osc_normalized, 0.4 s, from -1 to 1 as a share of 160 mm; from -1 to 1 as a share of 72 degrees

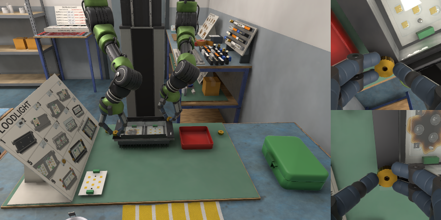R 480 -94 846, -1 1 -100, -4 100 1, 15, tips 0 -17 145, 12 15 146, -12 15 146. L 378 130 846, -1 0 -100, -53 -85 0, 15, tips 0 17 145, 12 -15 146, -12 -15 146. Base. Camera 1183 71 1347, -87 4 -50, 5 100 1

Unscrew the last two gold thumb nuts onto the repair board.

[0.006, 0.000, 0.004, -0.002, 0.004, 0.541, 1.00, 0.000, 0.000, 0.000, 0.000, 0.000, 0.000, 0.000, 0.000, 0.000, -0.001, -0.002, 0.001, 0.003, 0.001, 0.546, 1.00, 0.000, 0.000, 0.000, 0.000, 0.000, 0.000, 0.000, 0.000, 0.000, 0.000, 0.000, 0.000]
